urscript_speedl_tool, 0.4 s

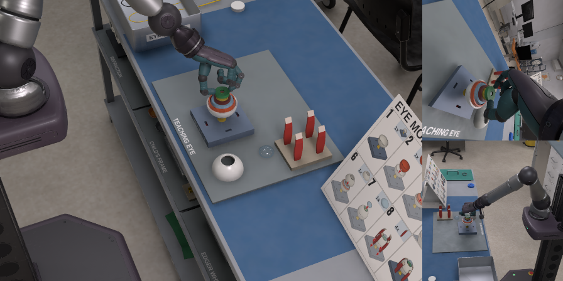R 22 1173 1193, 13 88 -46, 96 0 27, 19, tips 17 23 107, 17 69 108, 6 45 63, -10 42 56, -22 42 51. Base. Camera 1295, 0 75 67, 100 1 0

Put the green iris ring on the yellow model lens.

speedl(in_tool([0.009, -0.001, 0.015, -0.02, 0.02, 0.01]), a=5)
rq_move(245)
set_thumb([0.000, 0.000, 0.000])
set_index([0.000, 0.000, 0.000])
set_middle([0.000, 0.000, 0.000])
set_ring([0.000, 0.000, 0.000])
set_little([0.000, 0.000, 0.000])
set_base([0.000, 0.000, 0.000])
